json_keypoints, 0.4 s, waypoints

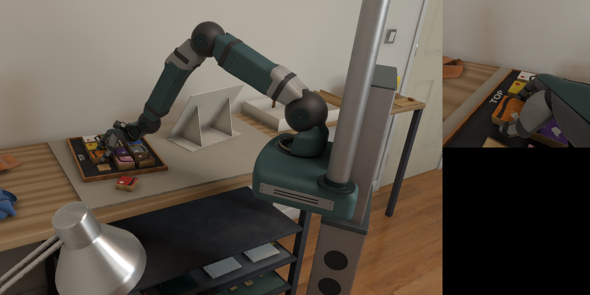R 743 -29 39, 43 41 -80, 74 -67 5, 34, tips 16 13 124, 15 79 126, 7 45 63. Base. Camera -82 1109 708, 29 -86 -41, -93 -35 8
{"arm": {"points": [690.8, -78.4, 135.3, 722.6, -10.5, 37.7, 762.6, -46.9, 40.4], "thumb": [15.8, 12.7, 124.5], "index": [15.3, 79.1, 125.6], "middle": [6.7, 44.5, 63.1]}, "base": [0.0, 0.0, 0.000]}

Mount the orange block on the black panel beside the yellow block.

{"arm": {"points": [689.7, -77.6, 135.2, 719.3, -7.9, 37.5, 763.6, -48.3, 40.5], "thumb": [15.8, 9.2, 124.4], "index": [15.3, 82.1, 125.6], "middle": [6.7, 44.6, 63.1]}}
